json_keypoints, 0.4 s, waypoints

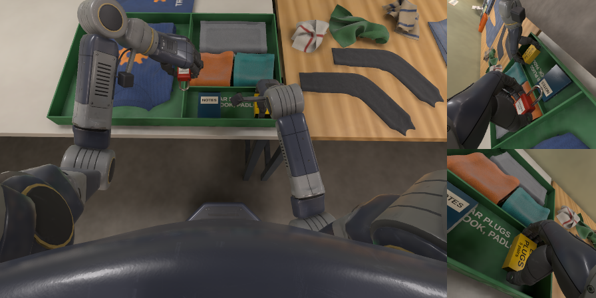R 475 -119 23, 3 0 -100, 100 -2 3, 73, tips 16 3 124, 21 91 126, 4 91 125, -13 92 121, -27 91 109. L 506 109 138, 29 0 -96, 0 100 0, 33, tips 15 -22 124, 21 -70 125, 4 -70 126, -12 -68 122, -28 -67 109. Base. Head 0 69. Camera 89 0 632, 36 0 -93, 0 -100 0
{"right": {"points": [471.3, -118.6, 143.3, 428.7, -117.9, 21.9, 521.9, -119.5, 25.0], "thumb": [15.6, 2.9, 124.3], "index": [21.2, 91.4, 125.6], "middle": [3.9, 91.0, 125.2], "ring": [-13.1, 91.6, 121.4], "little": [-27.4, 90.7, 108.6]}, "left": {"points": [470.9, 109.1, 252.8, 505.4, 135.5, 137.8, 505.7, 82.6, 137.9], "thumb": [15.4, -22.2, 124.4], "index": [20.8, -70.1, 125.2], "middle": [4.2, -70.1, 125.5], "ring": [-12.1, -68.0, 122.1], "little": [-27.5, -66.8, 109.4]}, "base": [0.0, 0.0, 0.000], "head": [-0.001, 1.200]}

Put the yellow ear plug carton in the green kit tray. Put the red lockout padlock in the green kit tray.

{"right": {"points": [471.9, -119.0, 143.2, 424.0, -118.2, 21.5, 527.5, -119.9, 24.9], "thumb": [15.5, -2.4, 124.3], "index": [21.2, 95.4, 125.6], "middle": [3.9, 98.8, 125.4], "ring": [-13.1, 95.6, 121.4], "little": [-27.5, 97.5, 105.4]}, "left": {"points": [471.2, 108.6, 252.4, 505.6, 127.9, 137.5, 506.0, 89.6, 137.5], "thumb": [17.4, -39.2, 120.4], "index": [20.6, -60.2, 122.7], "middle": [3.8, -65.0, 123.7], "ring": [-12.0, -66.7, 121.9], "little": [-27.5, -66.6, 109.4]}, "base": [0.0, -0.4, 0.000], "head": [0.002, 1.197]}
